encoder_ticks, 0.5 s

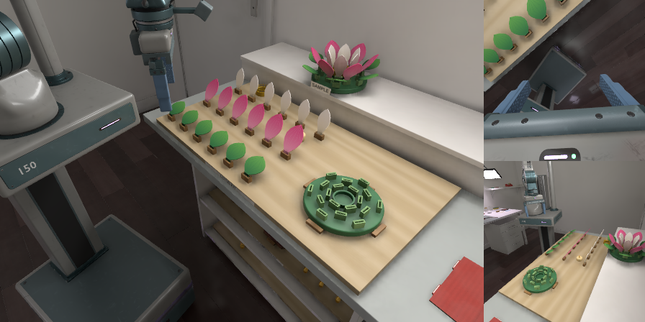R joints -14 6 17 131 -3 43 -10, 358 171 263, 0 0 -100, 69 -73 1, 110. Torso joints 572. Base. Camera 821 -200 549, -47 62 -63, 80 59 -2
1885,2118,2237,3539,2013,2537,1931,110,572,0,0,2048

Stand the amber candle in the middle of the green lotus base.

1876,2118,2247,3539,2017,2534,1925,110,572,0,0,2037
